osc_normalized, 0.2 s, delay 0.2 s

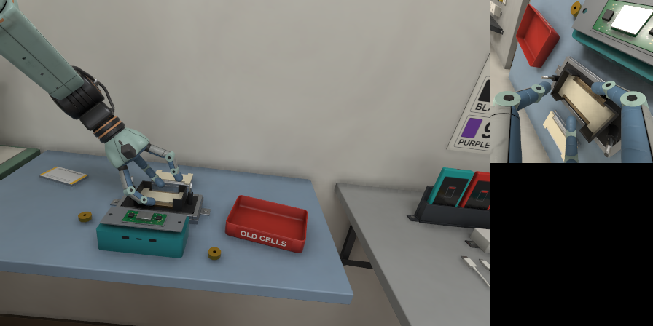R 537 -213 910, -2 -66 -75, 2 75 -66, 71, tips 0 -44 147, 37 22 146, -37 22 146. Camera -53 -348 1275, 90 -7 -44, -2 -99 12

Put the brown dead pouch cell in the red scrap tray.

[0.005, -0.003, -0.039, 0.000, 0.000, 0.000, 0.09, 0.000, 0.039, 0.000, -0.027, -0.019, 0.000, 0.033, -0.019, 0.000]
